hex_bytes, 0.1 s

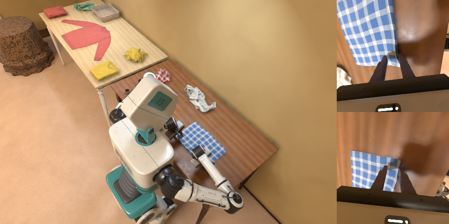R 275 1314 669, 28 93 22, -73 36 -58, 36. L 121 1314 862, 28 93 22, -73 36 -58, 36. Base. Camera 2118, 3 77 64, 100 -3 0

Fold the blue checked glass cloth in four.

80082B7E2800800800B777FE8317E5800800800B79800800800
